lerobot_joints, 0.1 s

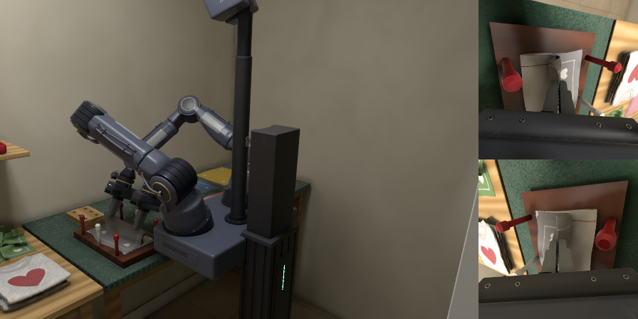R joints -17 68 20 85 -25 26 -133, 456 177 83, 0 49 -87, 0 -87 -49, 2. L joints 7 57 35 130 -79 77 99, 296 176 83, 0 49 -87, 1 87 49, 2. Torso joints 573. Base. Camera -712 883 680, 59 -76 -27, -78 -62 4
{"right_j1.pos": -17.3, "right_j2.pos": 68.0, "right_j3.pos": 20.4, "right_j4.pos": 85.4, "right_j5.pos": -24.6, "right_j6.pos": 25.9, "right_j7.pos": -133.4, "right_grip.pos": 2, "left_j1.pos": 6.6, "left_j2.pos": 57.2, "left_j3.pos": 35.5, "left_j4.pos": 130.5, "left_j5.pos": -79.5, "left_j6.pos": 77.5, "left_j7.pos": 98.9, "left_grip.pos": 2, "t1.pos": 573.0, "forward.pos": 0.0, "left.pos": 0.0, "turn_left.pos": 0.0}

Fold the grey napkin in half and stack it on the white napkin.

{"right_j1.pos": -8.3, "right_j2.pos": 69.6, "right_j3.pos": 25.1, "right_j4.pos": 89.7, "right_j5.pos": -25.5, "right_j6.pos": 19.6, "right_j7.pos": -139.5, "right_grip.pos": 3, "left_j1.pos": -0.9, "left_j2.pos": 64.6, "left_j3.pos": 32.2, "left_j4.pos": 125.4, "left_j5.pos": -77.6, "left_j6.pos": 82.7, "left_j7.pos": 103.3, "left_grip.pos": 1, "t1.pos": 572.9, "forward.pos": 0.0, "left.pos": 0.1, "turn_left.pos": 0.0}
